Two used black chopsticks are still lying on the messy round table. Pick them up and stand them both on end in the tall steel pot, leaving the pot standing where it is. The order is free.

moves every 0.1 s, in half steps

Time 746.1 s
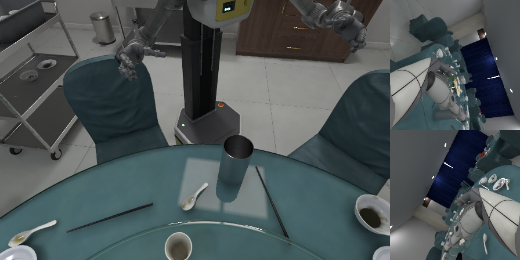C549 R465582388576485437436499423104t509490633i525612635m507613635r489613631e434626517 L625576423424484437441475577104t509510633i525388635m507387635r489387631e664612552

R499498503 L499498503
Ri499500500m500498500
Ri497500500m499479498r500489501
Ri494500500m498453484r499455493
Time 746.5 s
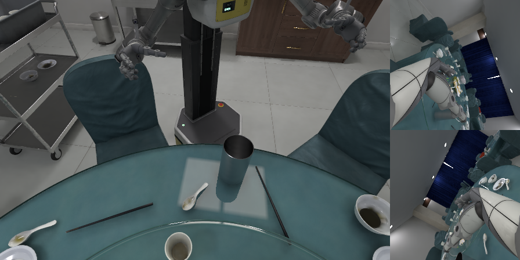C549 R465582388576485437436499423099t509490633i523612635m506598634r489605632e434626517 L625576423424484437441474577104t509510633i525388635m507387635r489387631e664612552

R498500501i493500499m500442458r499437468
Rm501460454r500448443
Rm502484468r500477450 L498498501
Rr501496478
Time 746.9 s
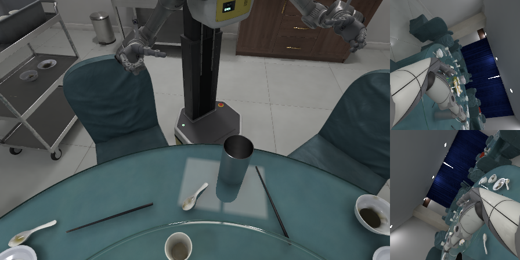C549 R465582388576485437436499423074t509490633i517612634m506547586r488543575e433626517 L625576423424484437441474577104t509510633i525388635m507387635r489387631e664612552

Rm500499493r501500494
Rr501500497
Rm500500497
R501502502503498501500t501504501i500492502
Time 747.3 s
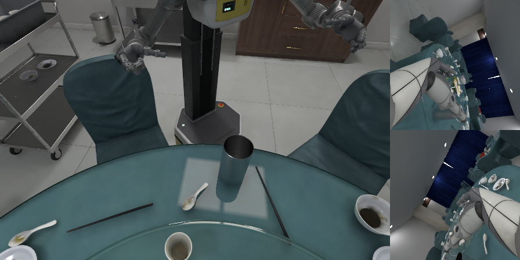C549 R465582388576485437436499423073t509490633i517612634m506547580r489543571e433626517 L625576423424484437441474577104t509510633i525388635m507387635r489387631e664612551

R508512502516492504500t501508501i499489502
R513520502528486509500t502510500i500487501
R514524501534484511500t502510500i500489499
R516526500534484511500t502510500i500490496
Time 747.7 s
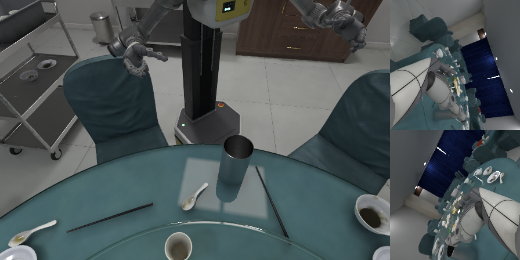C549 R468587388582501443443512419052t511503634i517595635m507547580r489543571e426621515 L625576423424484437441474577104t509510633i525388635m507387635r489387631e664612551

R518526499534484511500t502510496i500491493
R521524500536484510500t503510493i500491491
R522524499536484510500t502510490i500491492
R524524498535484508500t502509492i500490495
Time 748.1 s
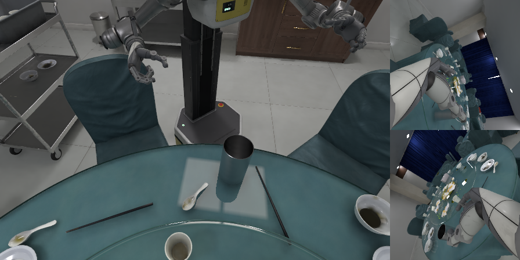C549 R473594388587519455451529418032t514516625i516582624m507547580r489543571e415612508 L625576423424484437441474577104t509510633i525388635m507387635r489387631e664612551

R524524498536484507500t502510495i501490498
R526522497536484507500t501508498i501490500
R528522496536484507500i501495500
R529524495536484507500t501504500i501495500
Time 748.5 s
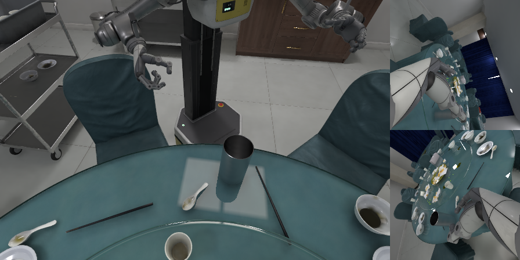C549 R478599388590530470458546422019t515525622i518572624m507547580r489543571e405602496 L625576423424484437441474577104t509510633i525388635m507387635r489387631e664612551

R529524495536486507500t500504500
R532522495535486505500i500498500
R534524494537486504500t501504500
R535524493537488504500t500502499i500497499
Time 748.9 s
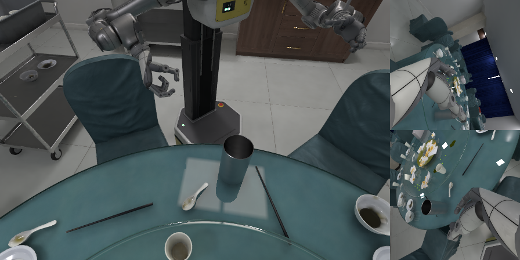C549 R486605387591539490464566434012t516530622i518570624m507547580r489543571e400593479 L625576423424484437441474577104t509510633i525388635m507387635r489387631e664612551

R537524492537488504500t500501500i500499500
R538526494537488504500
R540528493537488504500t500505499i500496498m500500499r500501499
R543528491536490502500t500501500i500501500m500501500r500501500
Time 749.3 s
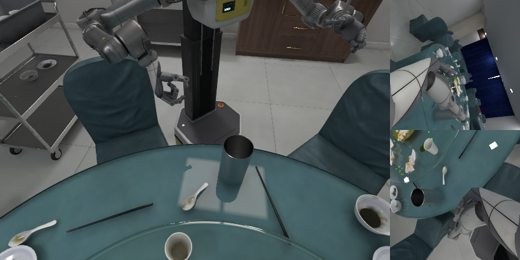C549 R494612386591541509468581451008t517532622i518567623m507547580r489544571e400586461 L625576422424484437441474577104t509510633i525388635m507387635r489387631e664612551

R548528491538492501500t500501500m500500501
R551530489538494501500m500500501r500500501
R556534489538494501500
R562536487539496503500
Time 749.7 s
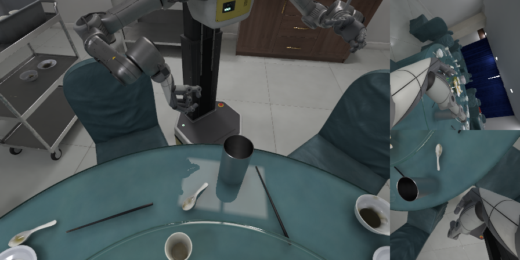C549 R505619383590537524469592474010t517532622i518570624m507547581r489544571e406584442 L625576422424484437441474577104t509510633i525388635m507387635r489387631e664612551

R572540484537500504500
R581546481535506505500
R588548477528510509500
R593548477520514511500
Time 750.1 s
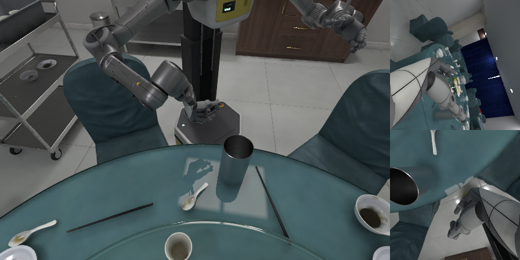C549 R522629378589535529464593498010t517532622i518570624m507547581r489544571e419588424 L625576422424484437441474577104t509510633i525388635m507387635r489387631e664612552

R594546476509520516500e582540434
R593544474500524521500e582534439
R588540472492524526500e583522440
R580534475486522529500e583512443
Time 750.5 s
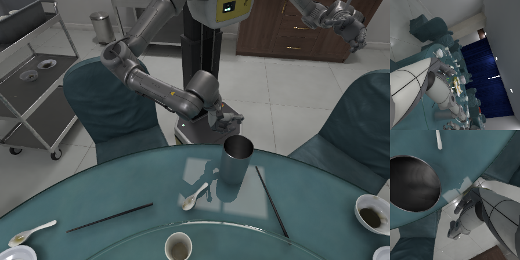C549 R541639372587548515451587505010t517532622i518570624m507547581r489544572e435595411 L625576422424484437441474577104t509510633i525388635m507387635r489387631e664612552

R569530476480520530500e580506447
R560526477479520531500e580504451
R553522476478518529500
R551520476478514529500
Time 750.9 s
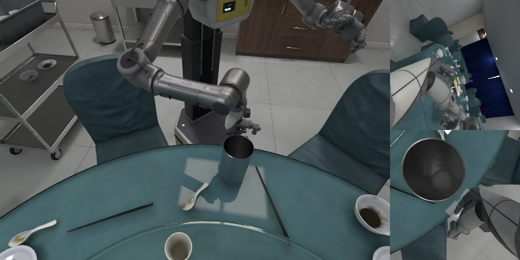C549 R553645365576565496435576501010t517532622i518570624m507547581r489544572e451596401 L625576422424484437441474577104t509510633i525388635m507387635r489387631e664612552

R546520476477512532500
R543518475477512532500
R540516477477512532500
R537518476477510532500
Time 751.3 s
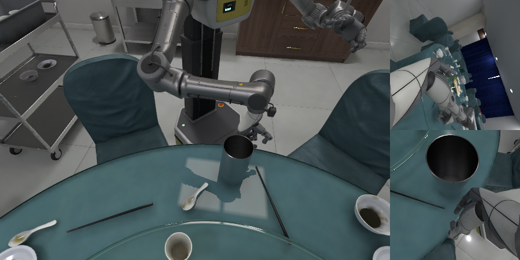C549 R561650359559578479419559496010t517532622i518570624m507547581r489544572e469595394 L625576422424484437441474577104t509510633i525388635m507387635r489387631e664612552

R533516474477508532500
R531518473477508532500
R526518473477508532500e592482484
R523518473477506532500e593466481
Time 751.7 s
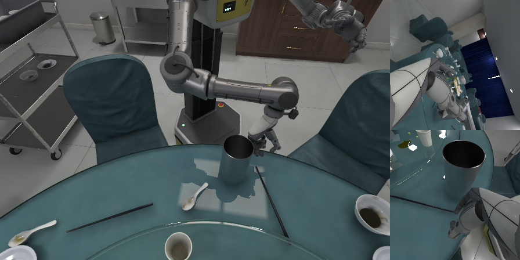C549 R566654352539585463408539492010t517532622i518570624m507547581r489544572e487593390 L625576423424484437441474577104t509510633i525388635m507387635r489387631e664612552

R520516470478506534500e597460484
R514516469478506534500e598460490
R511516466480504533500e599462496
R506516466480502533500e597470504
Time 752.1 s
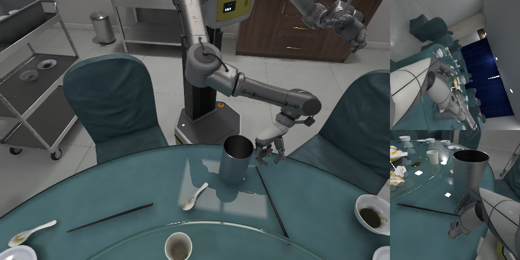C549 R568658344517584449401514491010t517532622i518570624m507547581r489544572e506585387 L625576423424484437441474577104t509510633i525388635m507387635r489387631e664612552

R502516467480502533500e598478513
R495518464480502530500e592486519
R485522453485502522500e572494521
R477528448492500514500e548510519
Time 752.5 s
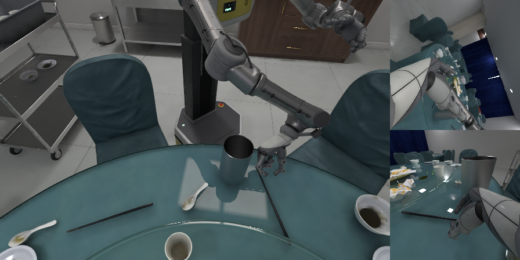C549 R566663334501579439401494492010t517532622i518570624m507547581r489544572e523581390 L626576423424484437441474577104t509510633i525388635m507387635r489387631e664612552

R475534452
R479534468
R487522485
hold
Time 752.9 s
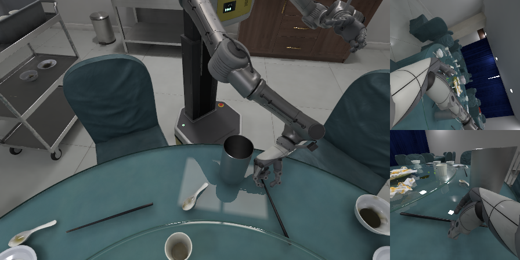C549 R563668328500579438401493491010t517532622i518570624m507547581r489544572e526584392 L625576423424484437441474577104t509510633i525388635m507387635r489387631e664612552

R496500505500500500500
hold
hold
hold
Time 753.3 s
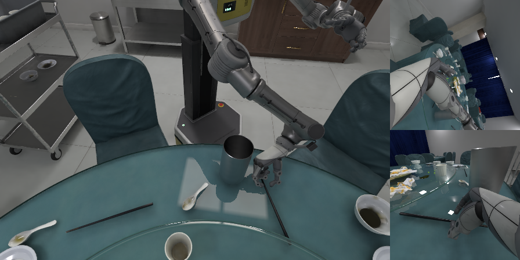C549 R563668328499579438401493491010t517532622i518570624m507547581r489544572e525584392 L625576423424484437441474577104t509510633i525388635m507387635r489387631e664612552

hold
hold
hold
R497498502
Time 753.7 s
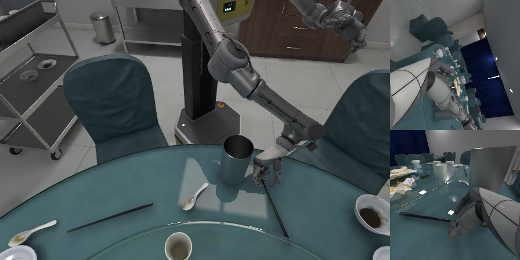C549 R563668328499579438401493491010t517532622i518570624m507547581r489544572e525584392 L625576423424484437441474577104t509510633i525388635m507387635r489387631e664612552

R496502500
R494506501
R494508501502500499500
R495508499
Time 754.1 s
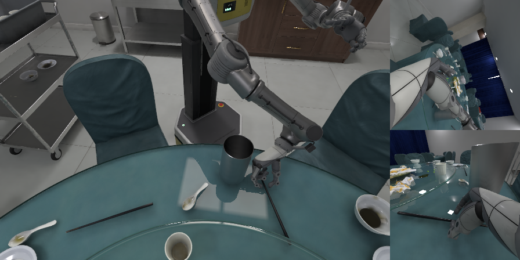C549 R562670328500579439401493491010t517532622i518570624m507547581r489544572e525585392 L625576423424484437441474577104t509510633i525388635m507387635r489387631e664612552

R496510500
R498510501
R498510501
R497498502t500500501
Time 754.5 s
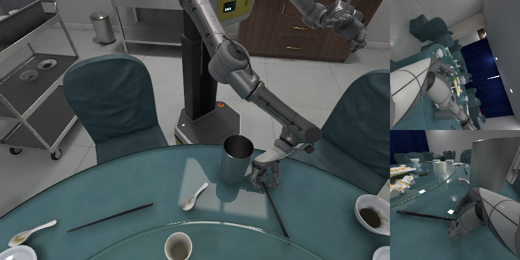C549 R562671328500579439401493491009t517533621i518570624m507547581r489544572e526586393 L625576423424484437441475577104t509510633i525388635m507387635r489387631e664612552

R497496502
Rt500499501
hold
hold
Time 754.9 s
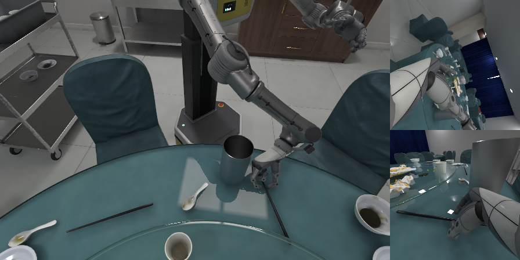C549 R562671328500579439401493491010t517533622i518570624m507547581r489544572e526586393 L625576423424484437441474577104t509510633i525388635m507387635r489387631e664612552

hold
Rt500502500i500498500
Rt501505500i500495500
hold
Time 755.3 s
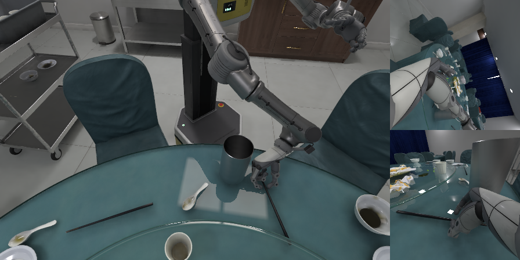C549 R562671328500579439401493491005t517535622i518567624m507547580r489544572e526586393 L625576423424484437441474577104t509510633i525388635m507387635r489387631e664612552

Rt501505500i501495500
Rt501505500i501495500
Rt501505500i501495500
Rt501505500i500495500
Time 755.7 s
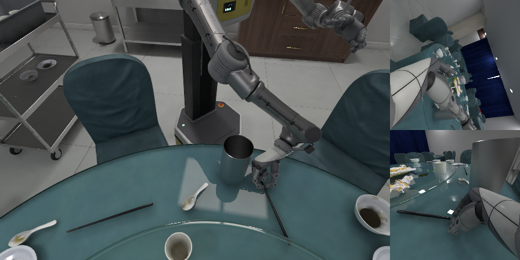C549 R562671328500579439401493491000t518541622i519562624m507547580r489544572e526586393 L625576423424484437441474577104t509510633i525388635m507387635r489387631e664612552

Rt501505500i500495500
Ri500495500
Rt500502499i500497498m500500499r500500499
Rt500505497i501494496m500500497r500500497
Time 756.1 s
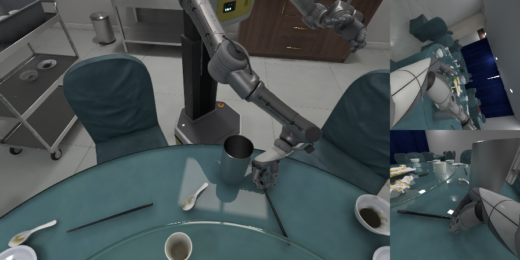C549 R562671328500579439401493491000t518543623i519559624m507547580r489544571e526586393 L625576423424484437441474577104t509510633i525388635m507387635r489387631e664612552

R498498501t500506497m500500496
Rt501507497i501494497r500500497
R499494503500502500500m500500497r500500497
R503488510m500500497r500500497
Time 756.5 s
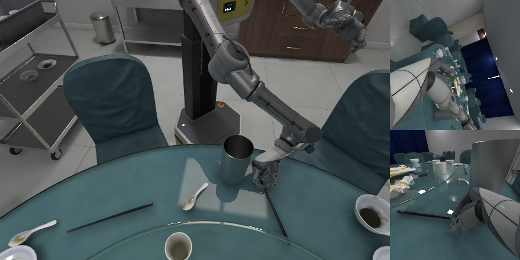C549 R562671328499579439401493492000t518543622i519559624m507547575r489544567e526586393 L625576423424484437441474577104t509510633i525388635m507387635r489387631e664612552

R513484518m500500497r500500497
R525486532498500501500m500500497r500501497
R534484538500498504500
R531464530506490510500m500500497r500501497
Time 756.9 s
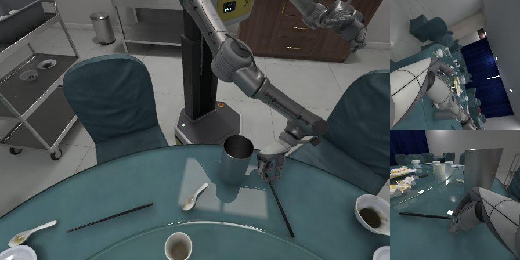C549 R568667334498580439401491491000t518543622i519559624m507547572r489545563e528585393 L625576423424484437441474577104t509510633i525388635m507387635r489387631e664612552

R522440518513484518500
R505422501516480523500m500500497r500501498
R495416491517478525500
R487414485517478525500m500501498r500501499
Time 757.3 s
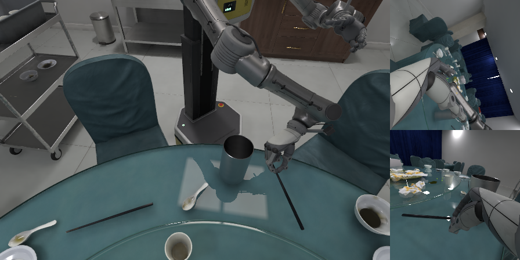C549 R569652334494585448406477474000t518543622i519559624m507547569r489546561e527574389 L625576423424484437441474577104t509510633i525388635m507387635r489387631e664612552

R483416487518478524500
R480416489517476522500
R476416491517476522500
R474416494517478522500
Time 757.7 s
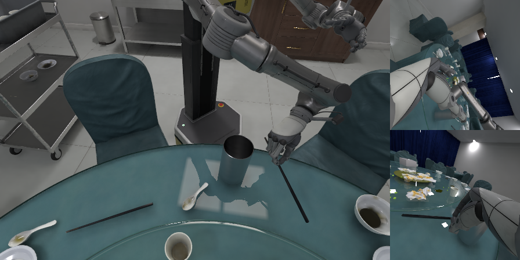C549 R566637333488589456415468457000t518543622i519559624m507548568r489546560e520560385 L625576423424484437441474577104t509510633i525388635m507387635r489387631e664612552

R472416495518478524500
R471418498518476524500
R468418500517476522500
R464418505519478521500e458442494
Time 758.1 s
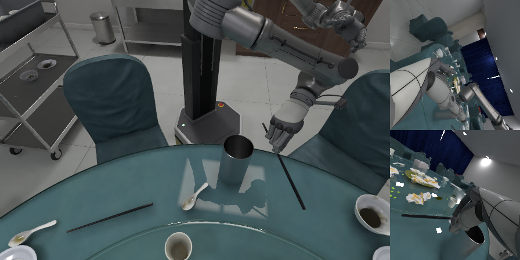C549 R559618333479592466432462437000t518543622i519559624m507548568r489546560e512545382 L625576423424484437441474577104t509510633i525388635m507387635r489387631e664612552

R463420508520478523500e455444498
R461422509522478522500
R460422511521478520500
R458424515521478520500
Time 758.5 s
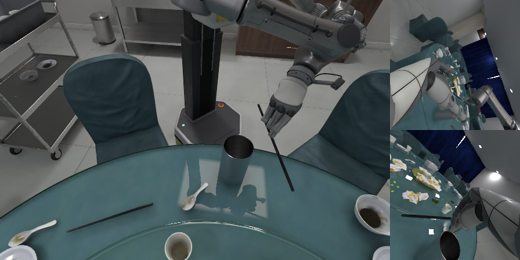C549 R550602335470592476450463422000t518543622i519559624m507548568r489546560e501532383 L625576423424484437441474577104t509510633i525388635m507387635r489387631e664612552

R455426519522478522500
R453428522522480522500
R452430525522480522500
R450432526524480521500
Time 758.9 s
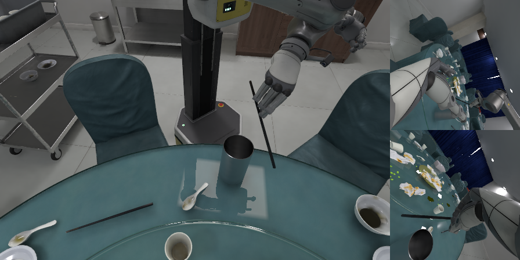C549 R540588340458590485469470410000t518543622i519559624m507548568r489546560e490521385 L625576423424484437441474577104t509510633i525388635m507387635r489387631e664612552

R448436530525482523500e460444523
R447442533522482522500e463448524
R451452535519484521500
R458470531517486518500
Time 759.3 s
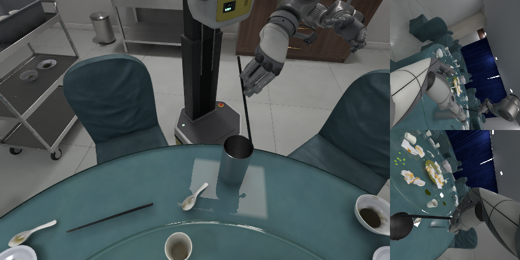C549 R529577347447584492484481403000t518543622i519559624m507548568r489546560e479511390 L625576423424484437441475577104t509510633i525388635m507387635r489387631e664612552

R466486524514490513500
R480494514
R494498506
R501498502501500502500
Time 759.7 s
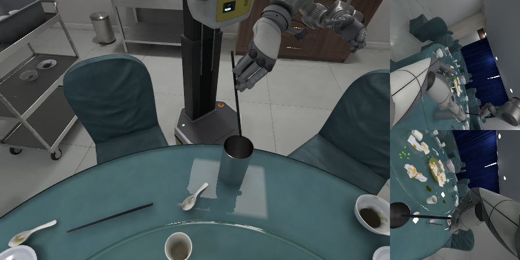C549 R526576349444582494488485402000t518543622i519559624m507548568r489546560e475510391 L625576423424484437441474577104t509510633i525388635m507387635r489387631e664612552

hold
R499498503
R498504501
R499518491
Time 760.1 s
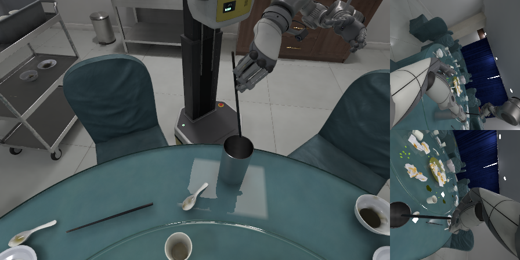C549 R526577349443582494489485402000t518543622i519559624m507548568r489546560e476510391 L625576423424484437441474577104t509510633i525388635m507387635r489387631e664612552

R502534483499500498500
R503552485
R504566491
R504578495
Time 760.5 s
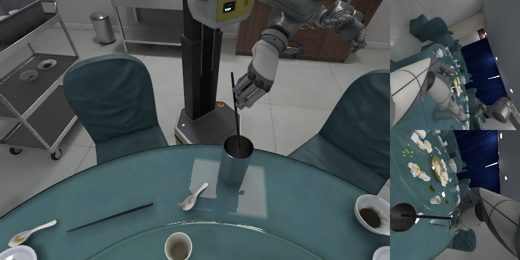C549 R527589345444582494488485402000t518543622i519559624m507548568r489546560e478515389 L625576423424484437441474577104t509510633i525388635m507387635r489387631e664612552

R507586496
R508590498
R506588499
R504584500
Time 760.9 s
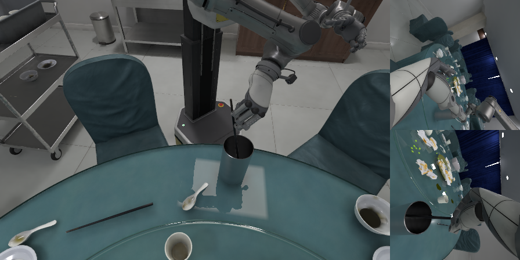C549 R529607344443582494488485402000t518543622i519559624m507548568r489546560e484524385 L625576423424484437441474577104t509510633i525388635m507387635r489387631e664612552

R504578500
R504566500
R504554500
R502540499
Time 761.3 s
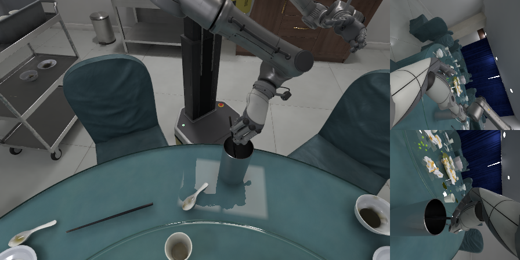C549 R530621344443582494488485402000t518543622i519559624m507548568r489546560e489532382 L625576423424484437441474577104t509510633i525388635m507387635r489387631e664612552

R503528501
R501514502
hold
hold
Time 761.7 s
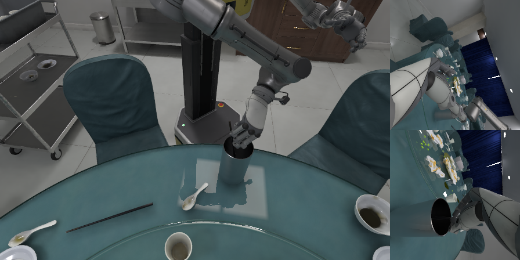C549 R530624344444582494489485402000t518543622i519559624m507548568r489546560e490535382 L625576423424484437441474577104t509510633i525388635m507387635r489387631e664612552

hold
hold
hold
R501496502
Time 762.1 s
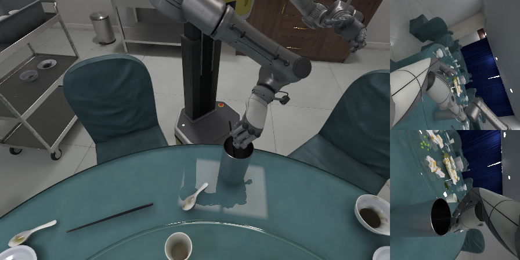C549 R530624344444583494489485402000t518543622i519559624m507548568r489546560e490535382 L625576423424484437441474577104t509510633i525388635m507387635r489387631e664612552

hold
R499496503
hold
hold
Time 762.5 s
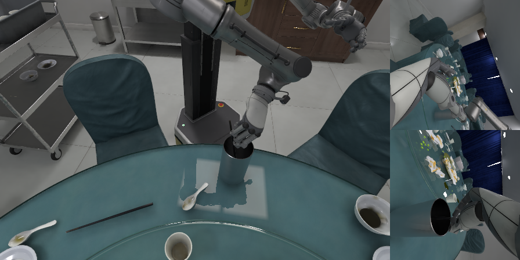C549 R530623344444583494489485402000t518543622i519559624m507548568r489546560e490534382 L625576423424484437441474577104t509510633i525388635m507387635r489387631e664612552

Rt500505498i501496498
Rt500501500i500499500
Rt500499500i500501500
hold
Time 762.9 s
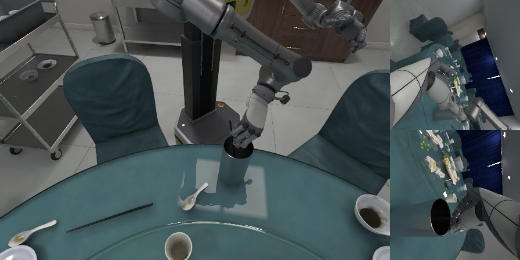C549 R530623344444583494489485402000t518542622i519559624m507548568r489546560e490534382 L625576423424484437441474577104t509510633i525388635m507387635r489387631e664612552

Rt500498500i500502500
Rt499496500i499504500m500499505r500498504
Rt499493500i499507500m500498508r500499506
Rt499492500i499508500m500499509r500499506
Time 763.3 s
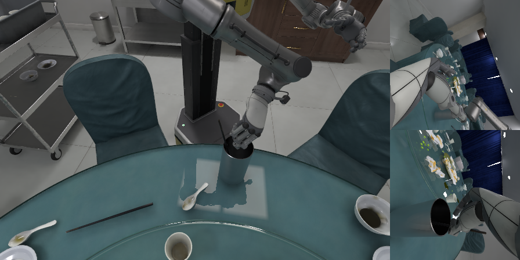C549 R530623344444583494489485402003t517537622i518565624m507546574r489545565e490534382 L625576423424484437441474577104t509510633i525388635m507387635r489387631e664612552

Rt499494500r500499506
Rm499501504r500499505
hold
hold
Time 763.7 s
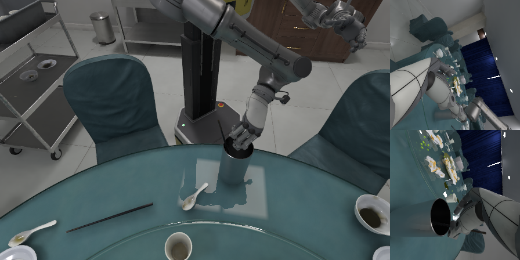C549 R530623344444583494489485402010t517533622i518569624m506547579r489544571e490534382 L625576423424484437441474577104t509510633i525388635m507387635r489387631e664612552

Ri500500499m500500501
hold
hold
hold
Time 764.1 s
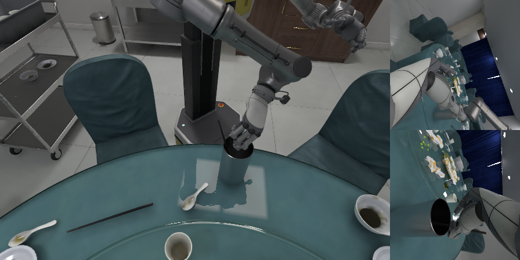C549 R530623344444583494489485402010t517532622i518570624m507547580r489544571e490534382 L625576423424484437441474577104t509510633i525388635m507387635r489387631e664612552

R515476503
R532454503498502501500
R541438495493508500500
R536438482487518498500
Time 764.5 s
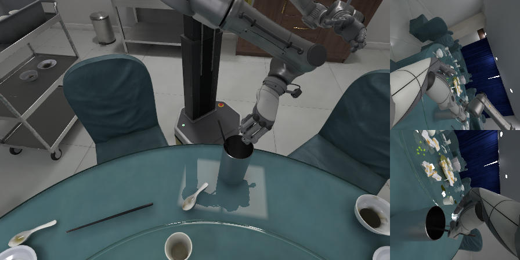C549 R536614343444583493485482403010t517532622i518570623m507547580r489544571e494531382 L625576423424484437441474577104t509510633i525388635m507387635r489387631e664612552

R517454461484526496500
R496470440479528496500
R476486431476530495500
R464494433476530495500
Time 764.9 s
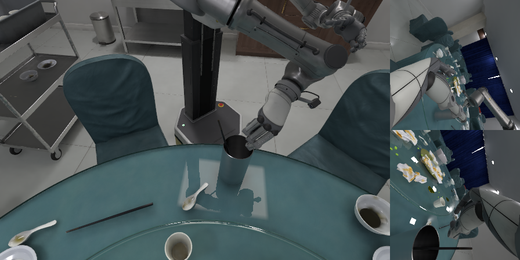C549 R535609330445583493464469412010t517532622i518570623m507547580r489544571e499532383 L625576423424484437441474577104t509510633i525388635m507387635r489387631e664612552

R454500441478532494500
R448502447478532494500
R444506454475530493500
R440506460475530493500
